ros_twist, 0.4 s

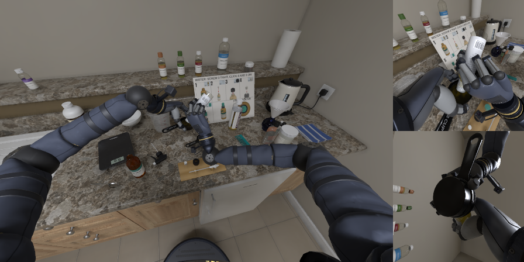R 601 -39 1212, 90 -25 35, -5 75 66, 1, tips 19 38 122, 23 52 123, 9 55 123, -10 44 56, -22 41 51. L 559 17 1143, -16 -47 -87, -95 30 1, 59, tips 15 -9 124, 24 -84 126, 6 -82 125, -10 -42 58, -22 -40 53. Base. Head -3 45. Camera 132 -4 1517, 71 -4 -71, -5 -100 0

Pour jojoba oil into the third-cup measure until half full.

right_twist: {linear: {x: -0.020, y: -0.007, z: 0.019}, angular: {x: 0.03, y: 0.04, z: 0.01}}
right_gripper: {position: 0.000}
right_thumb: {thumb_x: -0.010, thumb_y: -0.051, thumb_z: 0.025}
right_index: {index_x: 0.006, index_y: 0.023, index_z: 0.010}
right_middle: {middle_x: 0.001, middle_y: 0.024, middle_z: 0.014}
right_ring: {ring_x: 0.000, ring_y: 0.000, ring_z: 0.000}
right_little: {little_x: 0.000, little_y: 0.000, little_z: 0.000}
left_twist: {linear: {x: 0.000, y: 0.000, z: 0.000}, angular: {x: 0.00, y: 0.00, z: 0.00}}
left_gripper: {position: 0.044}
left_thumb: {thumb_x: 0.000, thumb_y: 0.000, thumb_z: 0.000}
left_index: {index_x: 0.000, index_y: 0.000, index_z: 0.000}
left_middle: {middle_x: 0.000, middle_y: 0.000, middle_z: 0.000}
left_ring: {ring_x: 0.000, ring_y: 0.000, ring_z: 0.000}
left_little: {little_x: 0.000, little_y: 0.000, little_z: 0.000}
cmd_vel: {linear: {x: 0.000, y: 0.000}, angular: {z: 0.000}}
head: {pan: 0.00, tilt: 0.00}
